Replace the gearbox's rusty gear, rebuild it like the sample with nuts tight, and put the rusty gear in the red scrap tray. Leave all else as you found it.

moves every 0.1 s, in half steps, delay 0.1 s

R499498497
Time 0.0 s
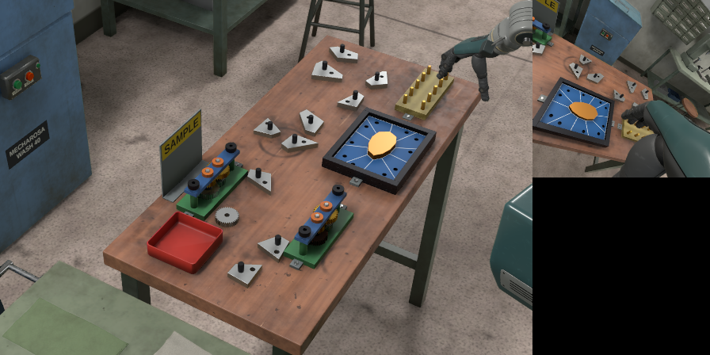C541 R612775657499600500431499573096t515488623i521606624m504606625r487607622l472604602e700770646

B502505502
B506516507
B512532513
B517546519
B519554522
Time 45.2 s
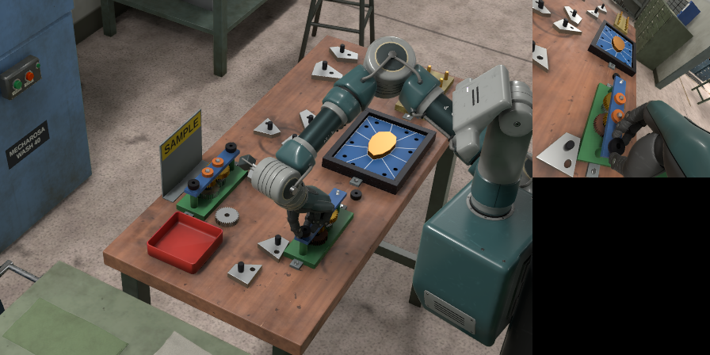C541 R524814581500600500556500583017t515531624i524563625m505563624r490543556l478542551e562737613

R501504498499378502500t504527489
R501504498499378502500
R500504500499378502500e558482544
R501504498499378502500
R499504497499378502500
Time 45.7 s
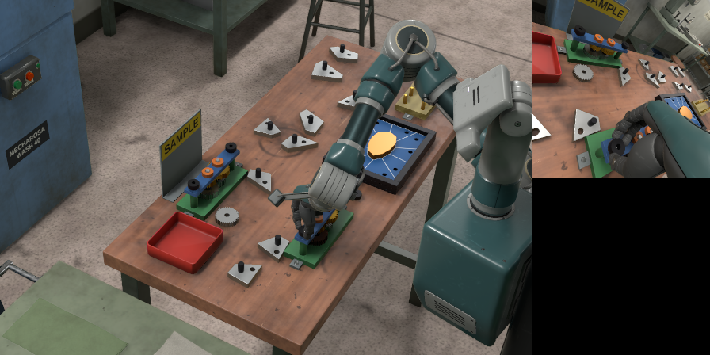C541 R524814581500600500467501594017t515530624i524562625m505562624r490543556l478542551e571732619

R499504497499378502500e599508568
R501504498498380503500
R501504498498384503500
R501504498498388503500e595516543
R502504497499400502500
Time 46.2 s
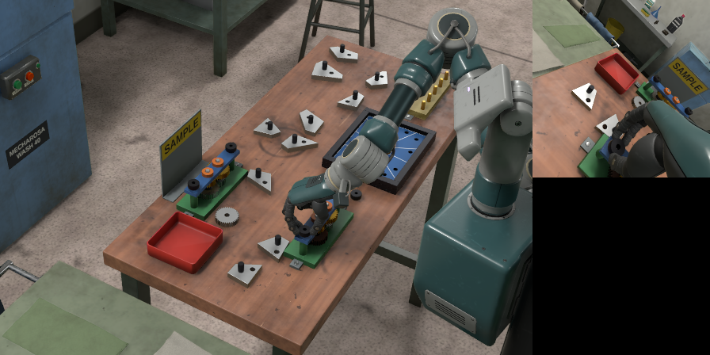C541 R524815581501600500402501522017t515530624i524562625m505562624r490543556l478542551e594734635

R502504497499414502500
R499504497499446502500
R501504498501476503500
hold
R499504497
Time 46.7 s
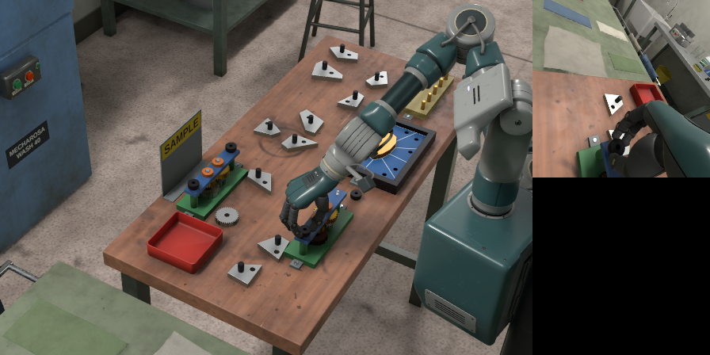C541 R524815582500600500404500472017t515530624i524562625m505562624r490543556l478542551e604733637

Rm501489495
Rt502516496i498492498m501494498
Rt500502500i500499500m500499500
R502504497498514499500t500499500i500501500m499501500
R502506497499542497500t500499500i500502500m499502500
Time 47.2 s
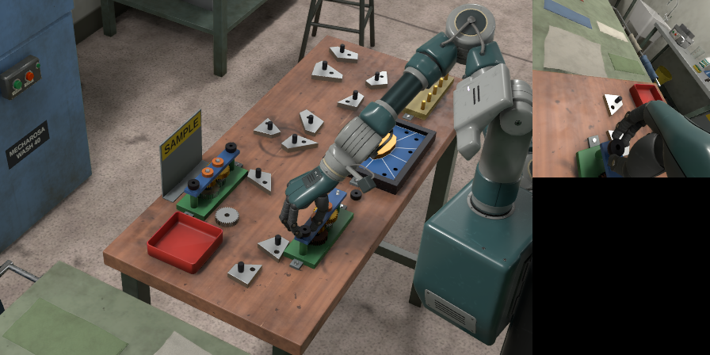C541 R524815581500600500404500472019t514528624i524562625m506562625r490543556l478542551e605733637

R503504499502572497500i500503500m499502500
R501502498504594498500t501498500i500503500m500502500e439498481
R499500497503608499500t501495500i500506500m500506500r500499502l500499501
R498500496503614499500i499507500m501506501r500498506l501498505e398484449
R498500496503618499500i499504500m501504501r500499504l500499503
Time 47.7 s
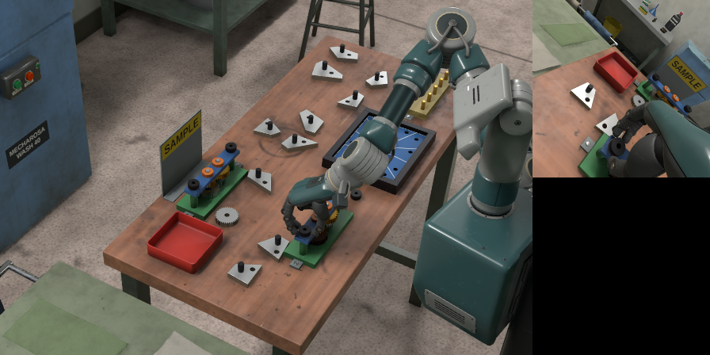C541 R524815581500600499409501542029t515525624i524569625m505568625r490543557l478541552e594733634

R499500497504620498500i500501500r500497504l501499505
R500498496502620497500i500499500r500498504l501499504e409500434
R501500498502620497500
R501500498502620497500l500499502
R499500497502620497500r500500502
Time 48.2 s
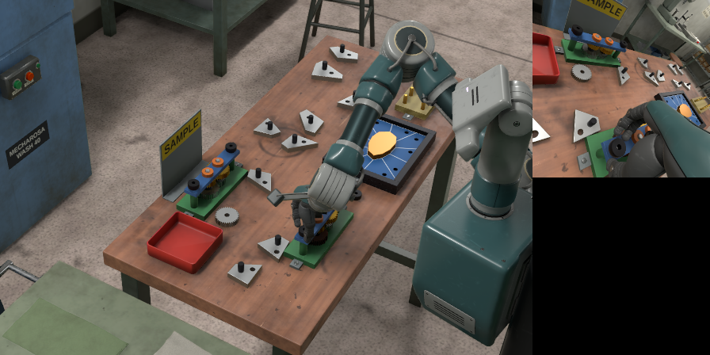C541 R524815581500600499490500599033t515523624i524571625m506571625r490540564l479539558e570732619

R499498497501620498500l500500501e460524473
R499500497501620498500r500501501
R501500498501620498500r500501501
R501500498501618498500
R500500500501618498500e504522516
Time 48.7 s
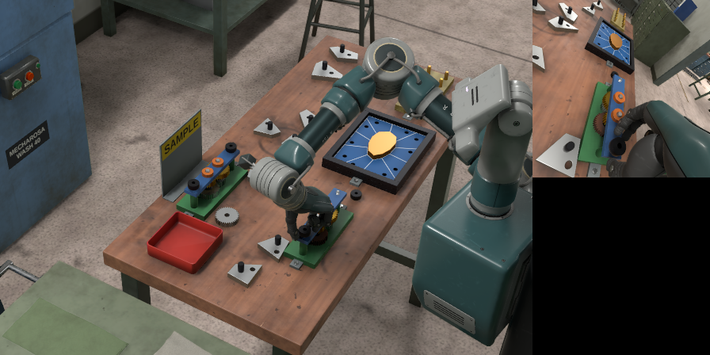C541 R524815581500600500581501559033t515523624i524570625m506571625r490540566l478539559e561739613

R500500500501618498500
R503500499501620498500
R503498499501620498500e540508543
R503500499501618498500
R501500498501618498500
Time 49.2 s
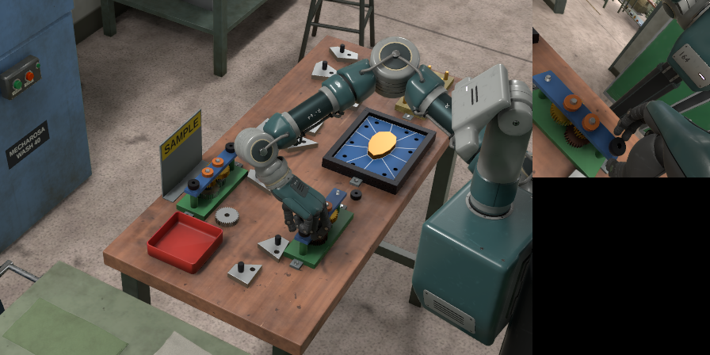C541 R524815581500600500592500460033t515523624i524570625m506571625r490540566l478539559e566743620

R502500497500618500500
R503498499500620500500e585480549
R504498498500614500500t500504500i500496500m500496500
R502498497500600500500t500509500i500491500m500495500
R500500496500566500500t500505500i500495500m500495500
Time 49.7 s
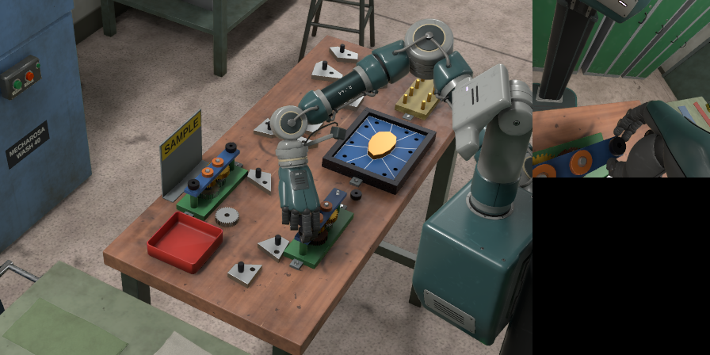C541 R524815582501600500515500401029t515525624i524568625m506568626r490540566l478539559e585739632

R499500497500506500500t500504500i500495500m500495500
R499500497501448503500t501500500i500498500m500497500
R499502497501406503500t501506498i499495498m500497498r500500499l500500499
R499502497501388503500t501512496i499493497m500495497r500500497l501500497
R499500497499380502500t501518495i498490497m500493497e414522453
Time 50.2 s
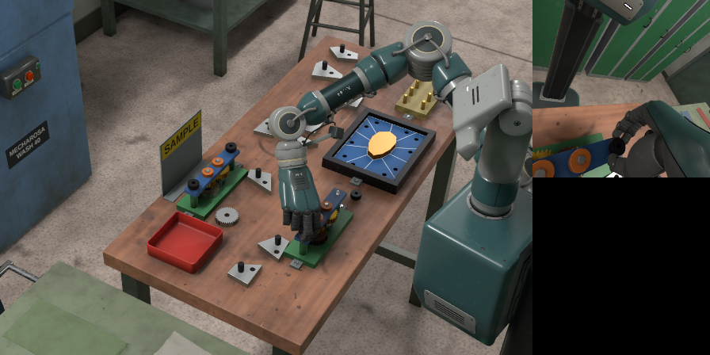C541 R524815581500600500538500407020t516529624i524564625m506564625r490540566l478539559e584740632

R499498497499378502500t501518494i498489497m500492497r500500497l501501497
R502498497502378501500t501519494m500491497r500500497
R502500497502380501500i499488496r500500497l500500498e441496446
R502500497502380501500t501518494r500500497l500500498
R501498498500380500500r500500497l500500498
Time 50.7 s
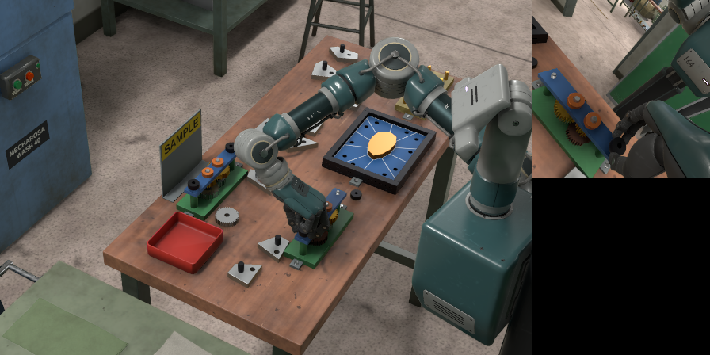C541 R524815581499600500599500486018t515531624i524563625m506564625r490540561l479540555e566743620

R501498498499380502500
R501500498499380502500i498490497r500501498l500501498e490480478
R501498498501380503500
R501498498501382503500
R501498498499382502500r499501499l500501499
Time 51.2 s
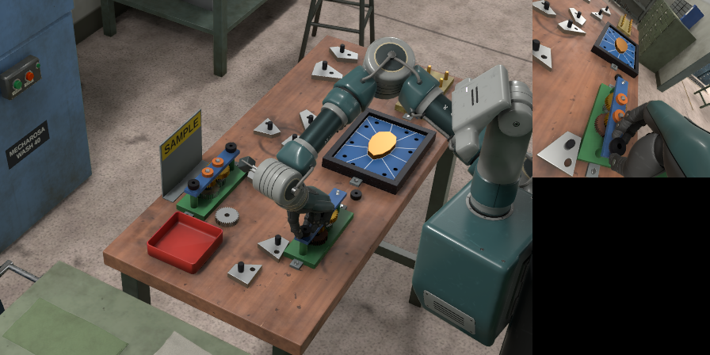C541 R524815581500600500562500579018t514531624i525563625m506564625r490541558l478541552e562738613

R501500498499382502500e534474522
R501500498499380502500
R501498498499380502500t503520493r500501499
R501498498499382502500
R501500498498382503500e589496562
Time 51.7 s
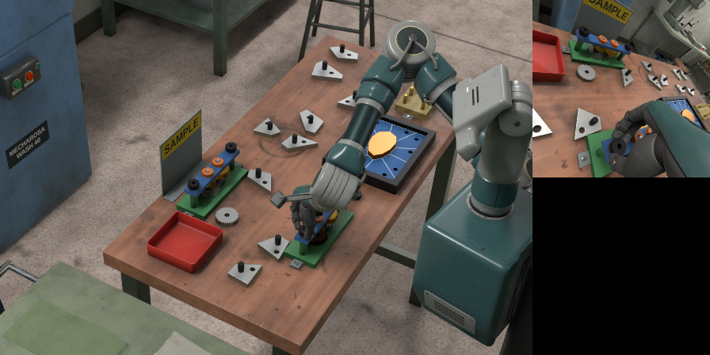C541 R524815581501600500464501593018t514530624i525563625m506563625r490542556l478542551e571733620

R501500498498382503500
R501498498498382503500
R501500498499386502500e606520556
R501500498499392502500
R501500498499404502500
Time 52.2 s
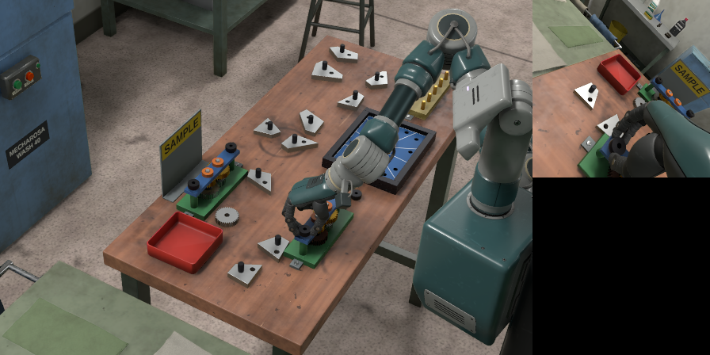C541 R524815581501600500402501519017t515531624i525563625m506563625r490542556l478542551e595735635

R499500497496418502500e547496511
R498498499496450502500
hold
R499500497500498500500
hold
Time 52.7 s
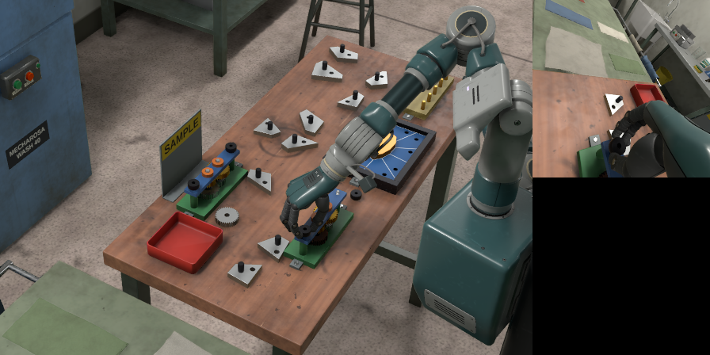C541 R524815582500600500404500471017t515531624i525563625m506564625r490542556l478542551e605734638

hold
Rt501510497i499495498m500496498
R499498497500508500500t501500500i500500501m500499500
R499500497501532498500t500499500i500501500m500501500
R500500496502560497500t500499500i500502500m500502500
R500500496502586497500t500499500m500502500
R499500497501600498500t500498500i500503500m500503500e426492472
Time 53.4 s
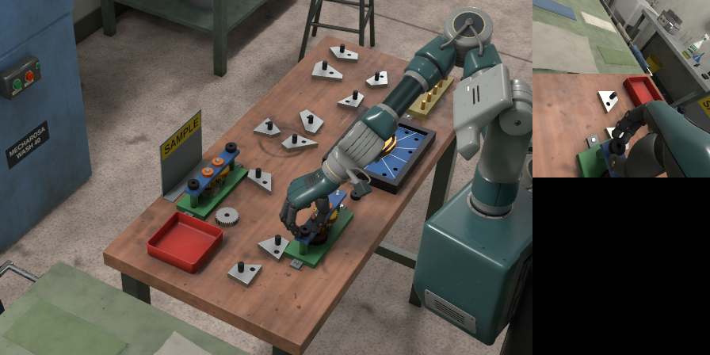C541 R524815582501600500400501499022t515528624i525565625m506566625r490542556l478542551e600735637

R498500496503610499500t500495500i499505500m500504500r500500503l501498502
R498500496503616499500r500499504l501498503
R499500497504620498500r500497504l500498506e392488431
R501500498502622497500m500501500r500499505
R502498497502620497500r500499505l500499503
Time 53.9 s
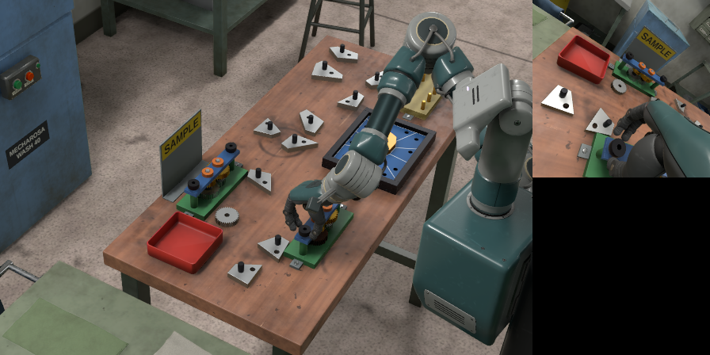C541 R524815581500600499435500576031t514524624i524570625m506570625r490541560l479540555e580732627

R502500497502620497500r500501503l501500502
R499500497502620497500r500500502l501500502e442518456
R499500497502622497500r500500502
R499500497501620498500
R501500498501620498500
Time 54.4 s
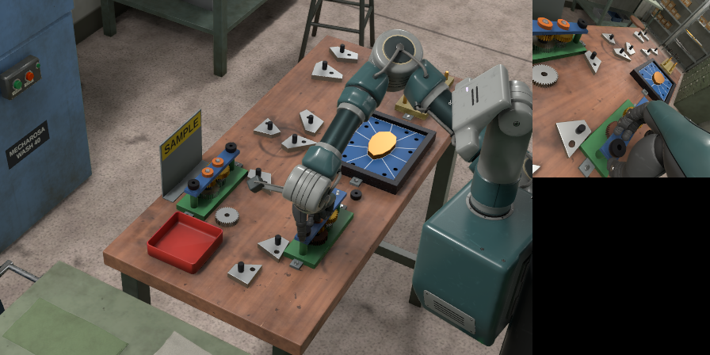C541 R524814581500600500533500594032t514524624i524570625m506571625r490540565l479539559e564736615

R501500498501618498500
R501500498501618498500e500520512
R503500499501618498500
R500500500501620498500
R503500499501620498500
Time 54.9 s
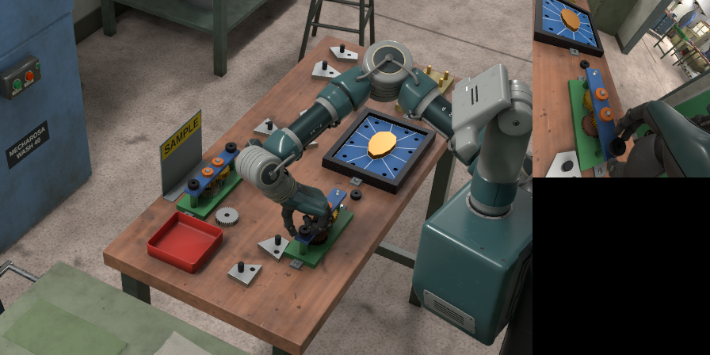C541 R524815581500600500598500520032t514524624i524570625m506571625r490540566l479539559e562742616

R503500499500620500500e549502547
R503498499500618500500
R501498498500618500500
R501498498501618498500
R501500498501618498500t501501500i500498500m500498500
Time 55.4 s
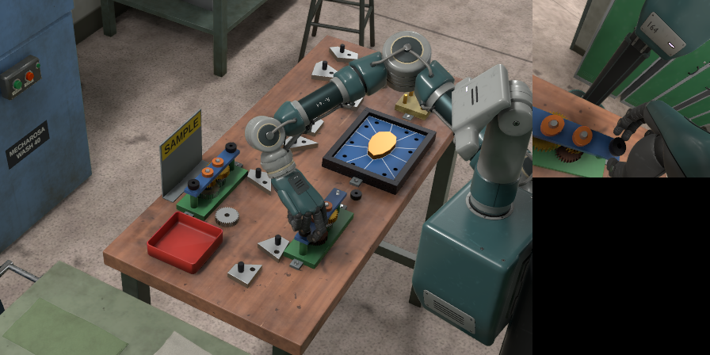C541 R524815581500600500567500425032t514524624i524570625m506571625r490540566l479539559e575742628

R502498497500606500500t501506500i500495500m500495500
R502500497500586500500t500509500i500495500
R502498497501530503500t500503500i500495500m500495500
R500500496501470503500t500503500i500495500m500495500
R498500496501418503500t501501499i499498499m500498499e438522479
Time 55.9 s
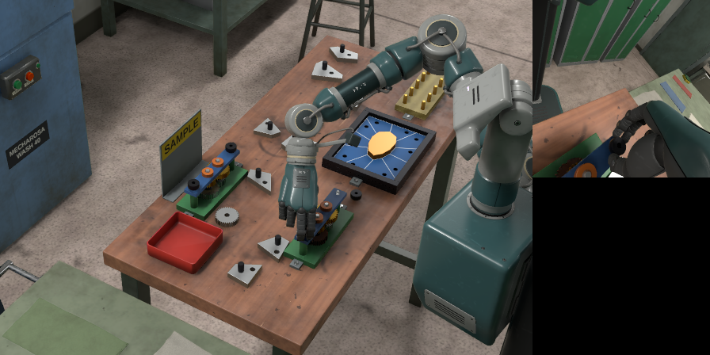C541 R524815582500600500496500400021t515529624i524566626m506566626r490540566l479539559e591738635

R499500497500394500500t501510497i499495498m500496497r500500498l500500499
R499500497500382500500t501518494i498492497m500493496r500500497l500500497
R499500497499380502500t501519494i499490497m500491497r500500497l501500497
R502498497499378502500r500500497
R502498497501378503500r500500497l501501498e437498445
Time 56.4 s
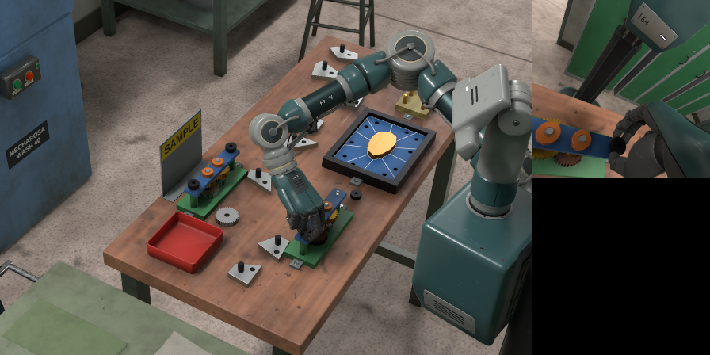C541 R524815582500600500573500432018t516531623i524564625m506564624r490540563l479539557e573744627

R502498497502380501500t501518494r500500497l501501498
R501498498502380501500r500500497l500500498
R501500498502380501500r500500497l500500498
R501498498499380502500e485478473
R501498498499382502500r500501498l500501498
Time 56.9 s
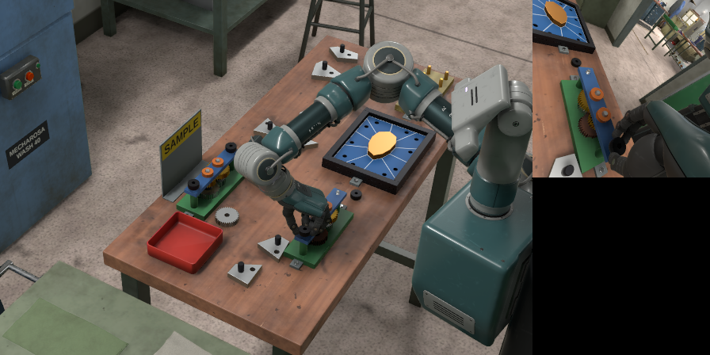C541 R524815581500600500595500530018t515531624i524563625m507564625r490540559l479540554e562742616

R501500498499382502500
R501500498499382502500
R501498498499382502500r499501499l500501499e530474520
R501498498499380502500
R500500500499380502500
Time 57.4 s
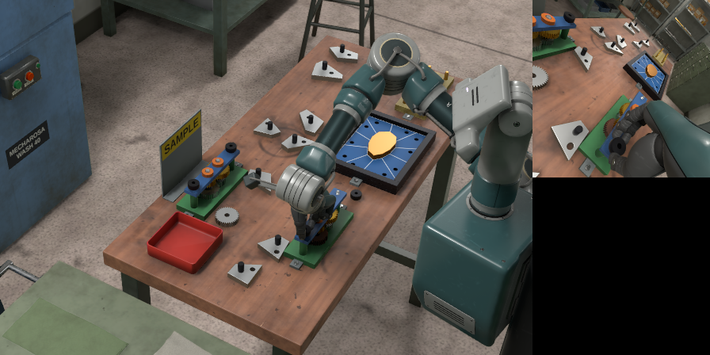C541 R524815581500600499523501597018t515531624i524563625m506564625r490541557l479541552e565736616

R500500500498382503500r500501499e570484551
R500498500498382503500
R501498498498382503500
R501500498498382503500
R501500498498384503500e611518559
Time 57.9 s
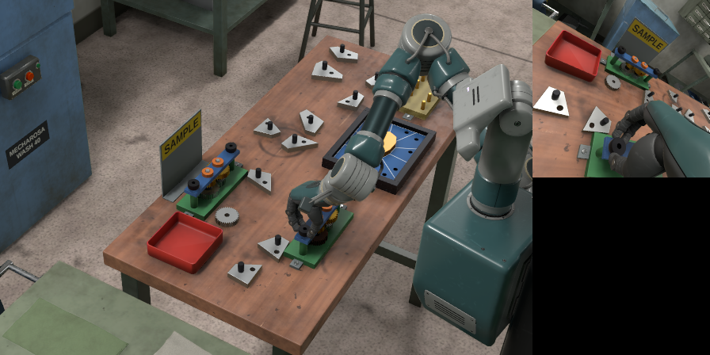C541 R524814581501600500428501569018t515531624i524563625m507564625r490542556l478541551e583733629

R501500498499388502500
R501500498499398502500
R501500498497410501500
R498498499496438502500e534492505
hold
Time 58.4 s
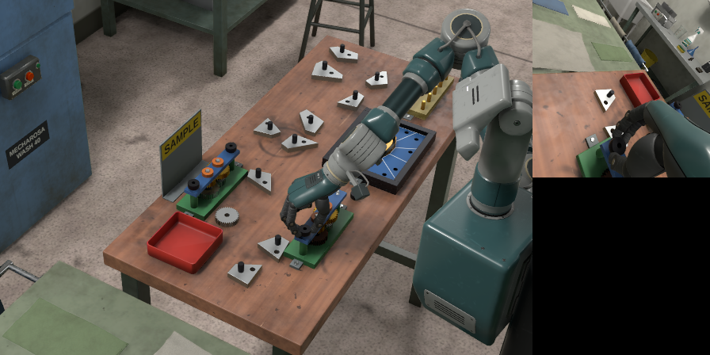C541 R524815582501600501401501484018t515531624i524564625m507564625r490542556l478541551e604736639

R499498497499494502500
hold
hold
Rt501513496i499494498m499494498r500501500
R499500497498506499500t500504499i500498499m500498499r500501500
R499500497499532497500t500499500i500501500m500501500r500499500
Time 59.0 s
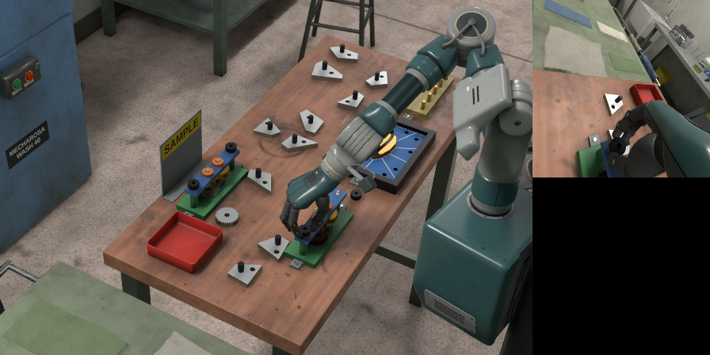C541 R524815582500600500404500472018t515531624i524564625m506564625r490542556l478541551e606735639

R499500497502560497500t500499500i500502500m500502500r500499500
R500500496504588498500t500498500i500502500m500502500e450514495
R499500497503604499500t500498500i500502500m500502500
R498500496501616498500t500496500i500505500m500504500r500500502l500499501e401494460
R498500496501618498500t500496500i499504500r500500504l500499503
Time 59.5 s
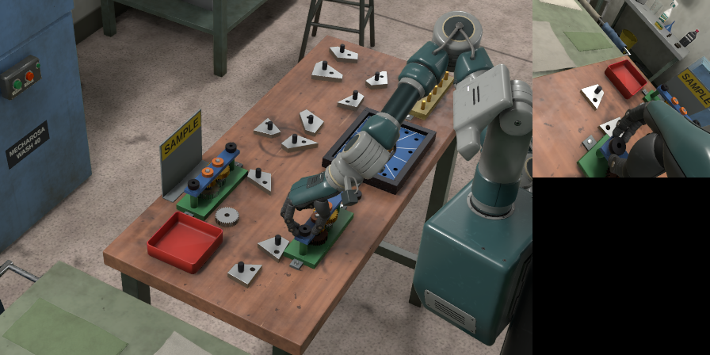C541 R524815582501600500404501526024t515528624i525566625m506567625r490542556l478541551e596737637

R499498495504620498500t500496500r500499503l500499503
R499500497504620498500r500499506l501499505e400496434
R501500498502622497500
R501500498502622497500r500499504l500500503
R502500497500620496500r500500502l500500502e446516458
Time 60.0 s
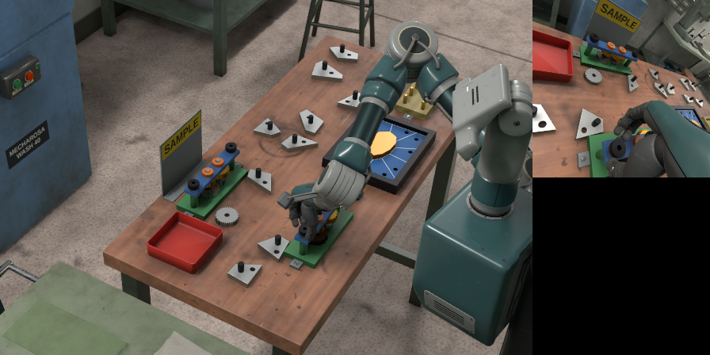C541 R523814581499600499473500596032t514523624i524570625m506570625r490541563l479540557e572735622

R500500496502620497500r500500502l500500502e457510462
R500500496502620497500
R501500498501620498500e479520488
R500500500501618498500
R500500500501618498500
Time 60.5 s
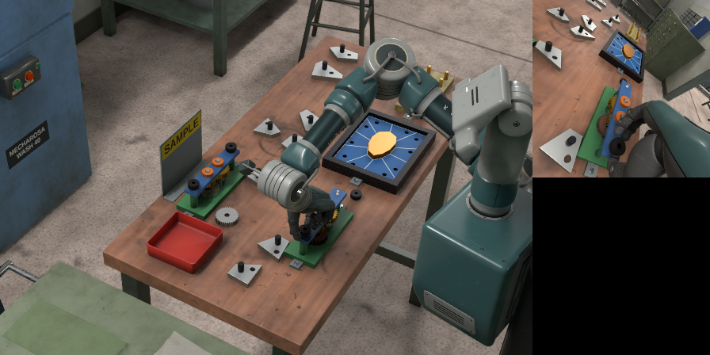C541 R524814581500600500570500571032t514523624i524570625m506570625r490540566l478540559e562740614

R501500498501618498500
R503500499501620498500
R503500499501620498500e539508541
R503500499500618500500
R501498498500618500500
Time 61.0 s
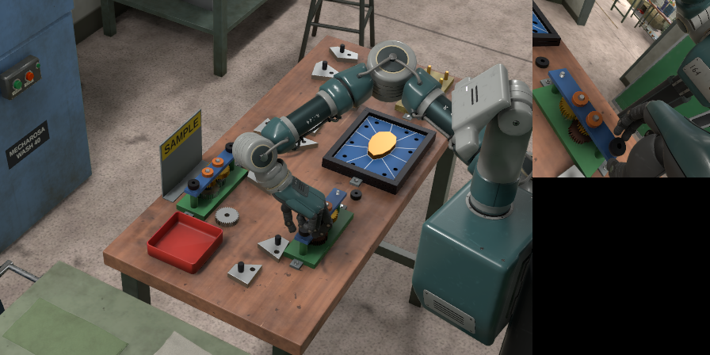C541 R524815581500600500597500476032t514523624i524570625m506570625r490540566l478540559e566744621

R501498498500618500500
R501498498501620498500
R503500499501618498500t501501500i500499500m500498500e588474543
R502498497500604500500t501506500i500493500m500495500
R502498497500582500500t500510500i500490500
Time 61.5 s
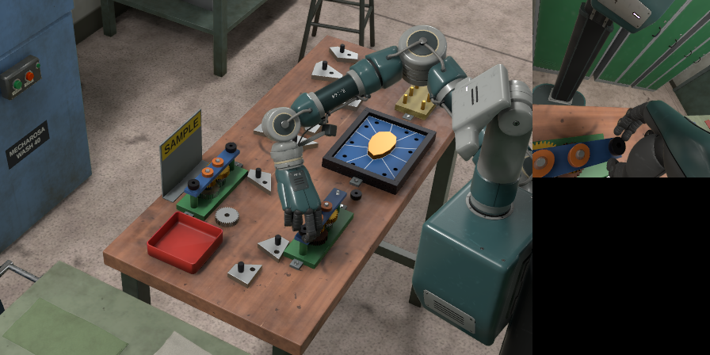C541 R524815582501600500529500404032t515523624i524570625m506570625r490540566l478540559e584741633

R500500496499524502500i500496500m500495500
R499500497501464503500t500503500i500501500m500495500
R499502497501414503500i499497499m500499499
R499500497501392503500t501509497i499492498m500496498r500500498l501500499
R500500496500382500500t501517494i498488497m500492496r500500497l501500497
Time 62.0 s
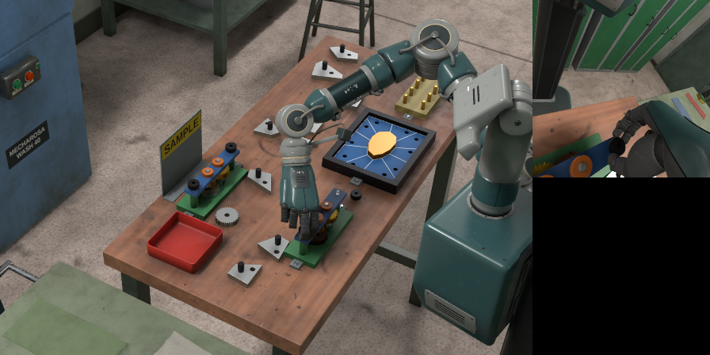C541 R524815582500600500533500406020t516530624i524565625m506565625r490540566l478540559e581743632

R500500496500380500500t501519493m500491496e415514447
R500500496500378500500t501519494i498488497m499491497r500500497l500500498
R501498498501380503500r500500497l500500498
R502500497501380503500l500500498e452492452
R502500497501380503500r500500497l501501498
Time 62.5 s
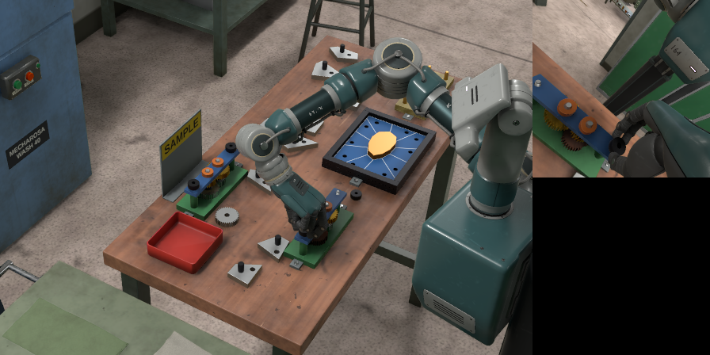C541 R524814581500600499595500470017t516531624i524563626m505564625r490540562l479540556e567745622

R499500497502380501500
R499500497499380502500t501520493r500501497l500501498
R502500497499380502500e497456473
R502500497499380502500e509444480
R502500497501380503500r499501498l500501498
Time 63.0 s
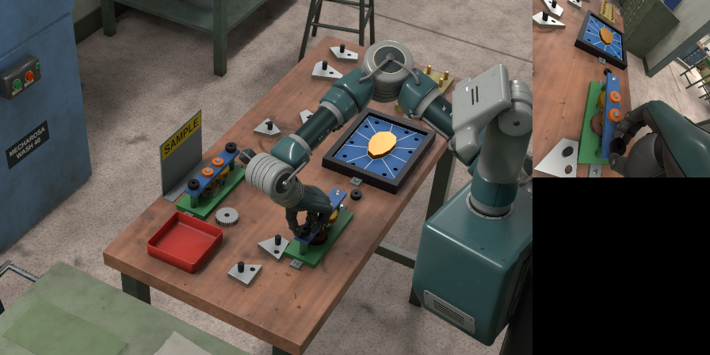C541 R524814581500600499574501567017t515531624i524563625m505563625r490541558l479541553e562739614

R501500498499380502500
R503500499499380502500
R503498499499382502500r500502499
R503498499499382502500
R501498498499382502500
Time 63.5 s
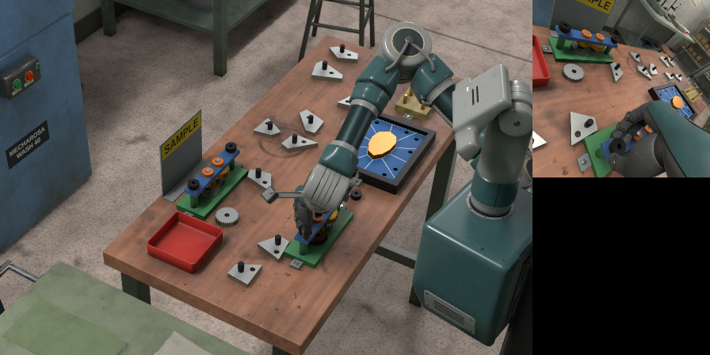C541 R524814581500600500479500598017t515530624i524563626m505563625r490542556l478542551e570731619

R501496498498382503500
R501496498498382503500
R500496500498384503500
R500496500499390502500e602518547
R501496498497400501500
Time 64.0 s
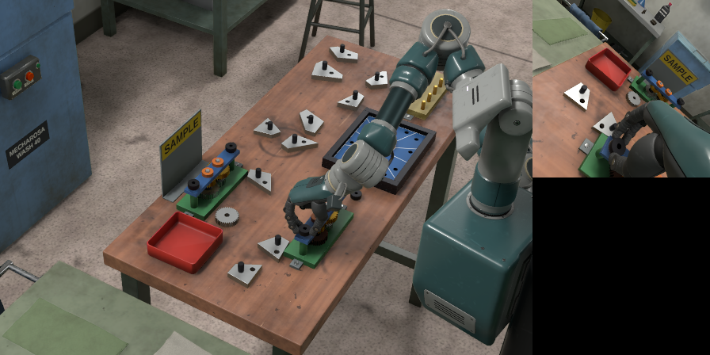C541 R524814581500600500406500533017t515531624i524563626m505563625r490543555l478542551e594735635

R500496500497412501500t500519493
R500494500496442502500e534496505
R498494499498474503500
hold
hold
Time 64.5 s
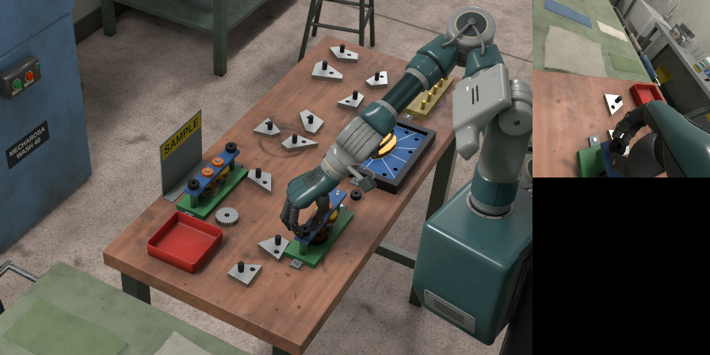C541 R524814581500600501404500471017t514531624i524563626m505564625r490543555l478542551e606735639

Rt501517495i499490497m501493497
R498496499498508499500t500508498i499496499m500497499
R499498497499532497500t500500499i499500500m499500500
R501498498502560497500t500499500i499501500m499501500
R501500498504586498500t500499500i500502500m500502500e450508490
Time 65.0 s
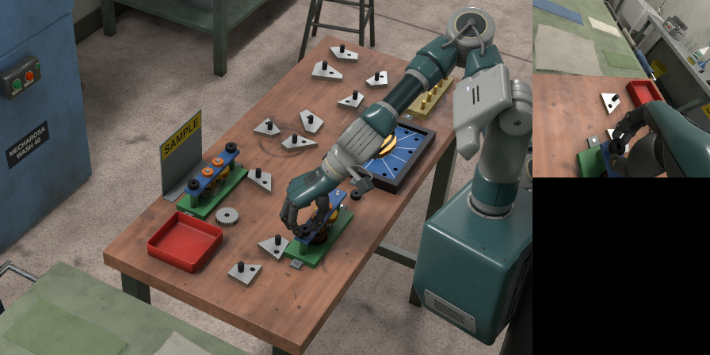C541 R524814581501600500401501485020t514529624i524564626m505565625r490543555l478542551e605735639

R498502499503602499500t500498500i500502500m500502500
R499502497501612498500t500497500i500503500m500504500
R499502497501616498500t501495500i500506499m500504500r500498504l500498504e392484443
R500502496502620497500m501503500l500499503
R500502496502620497500i500502500r500498507l501498506
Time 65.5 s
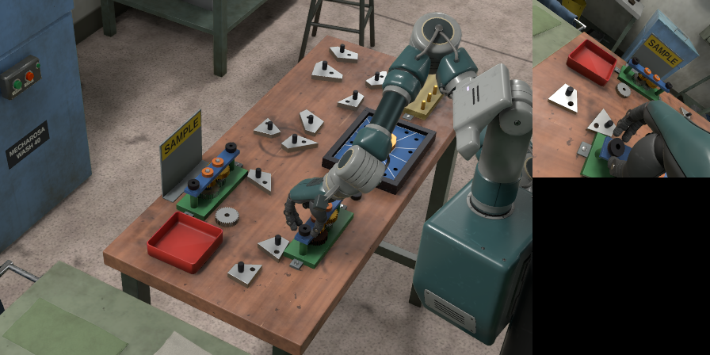C541 R524814581500600499435500576031t514524624i524571625m505570625r490541559l478540553e581734628

R500502496502620497500r500500504l500499503
R501502498502620497500r500500502l500500503e428512445
R501500498502622497500r500500502l500500502
R501500498502622497500e456510461
R501500498500620496500r500500502
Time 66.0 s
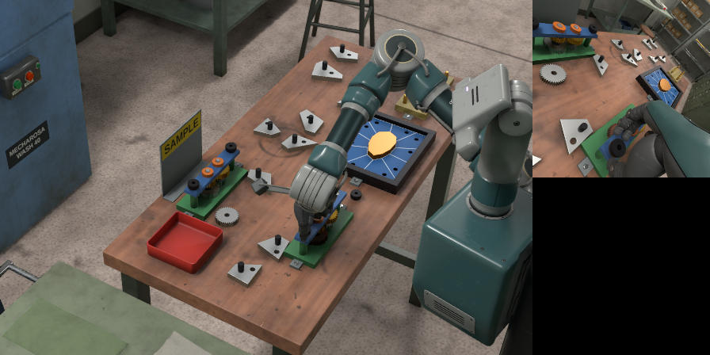C541 R524814581499600500523500597032t515523624i524571626m506570626r490541563l478540558e566736617

R499500497501618498500r500500502l501500501e480518486
R501500498501618498500
R501500498501620498500r500499501
R503500499501620498500e512518523
R501500498501618498500
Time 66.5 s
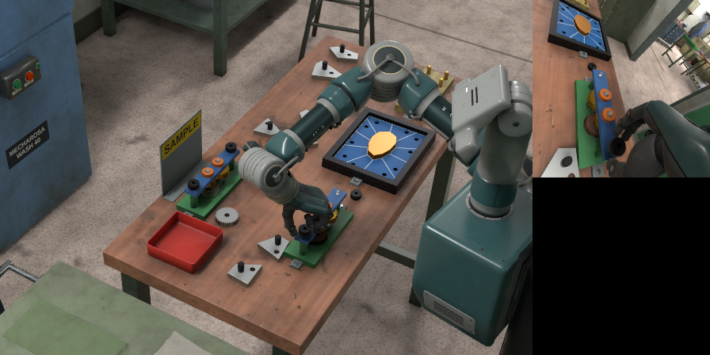C541 R524814581500600500596500529032t515523624i524571626m506570626r490540566l479539559e562741615

R501500498501618498500
R503500499501618498500
R502500501500620500500e562500554
R503498499500620500500
R503498499500620500500
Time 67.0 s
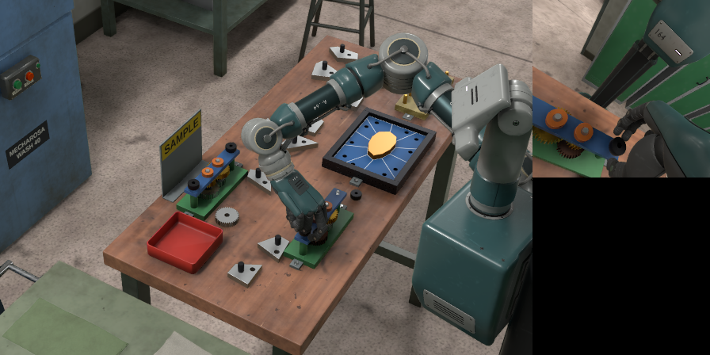C541 R524814582500600500574500432032t515523624i524571626m506570626r490540566l479540559e571743625

R502498497501616498500i500497500m500498500
R502500497500604500500t500506501i500493500m500495500e579472531
R500500496500586500500t500510501m500495500
R502498497500532500500t500504500i500493499m500494499
R499498497499470502500t500505500i500499500m500494500
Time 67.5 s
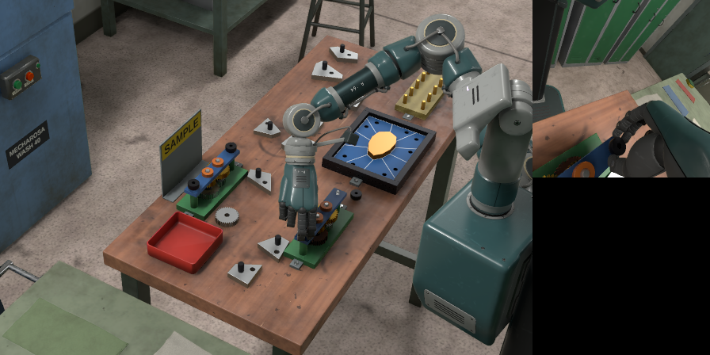C541 R524814582501600500495500400021t514529625i524565626m506566626r490540566l479540559e590737634

R498500496501418503500t501507498i499495499m500496499
R499500497501392503500t502514496i499492498m500495498r500500497l500500498
R501500498501382503500t501518494i498489496m500493496
R500500496500380500500t501519493i498488496m500492496r500500497l501500497
R500498496500378500500t502521493i498488496m500491496r500500497e424504443
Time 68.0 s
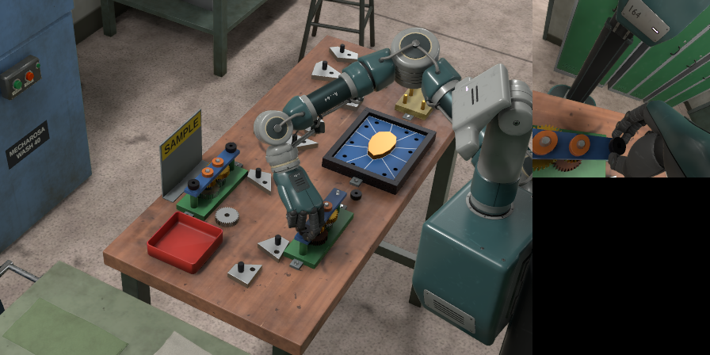C541 R524814582499600500566500425018t515531624i524564626m506564625r490540563l479540557e578743630

R500498496500378500500r500500497l501501498
R502498497501378503500r500500497l500500498
R501498498501378503500r500500497l500500498
R501498498501378503500
R501498498502380501500r500501498l500501498e484480472
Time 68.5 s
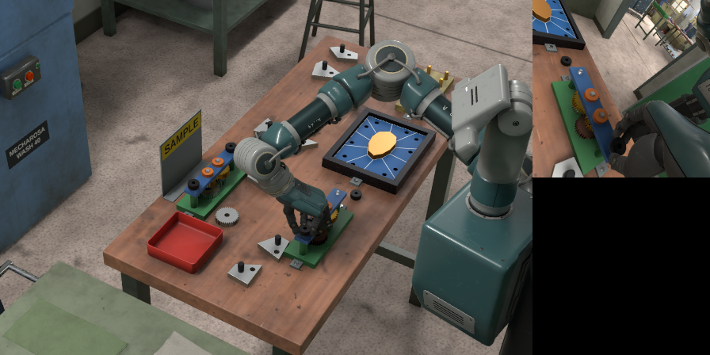C541 R524814581499600499598501519018t514531624i524563625m506564625r490540559l479540554e563743618

R501498498502382501500
R501498498502380501500
R501498498499380502500r499501499l500501499e520474509
R501498498499382502500
R503498499499382502500
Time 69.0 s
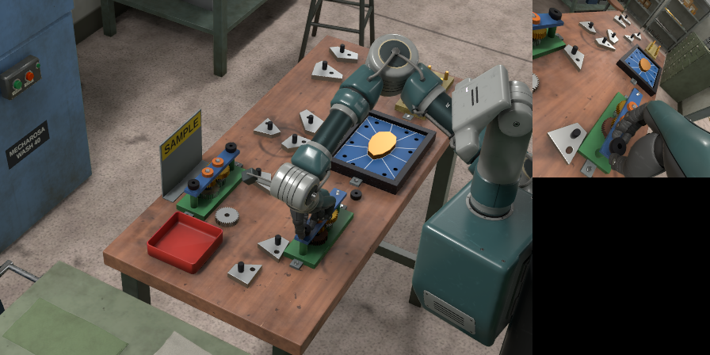C541 R524814581500600499533501594018t514531624i524563625m506564625r490541557l478541552e563737615

R501498498499382502500t504521492r500501499
R501496498499380502500e571482552
R501496498499380502500
R501496498498380503500
R501494498498382503500e611514568
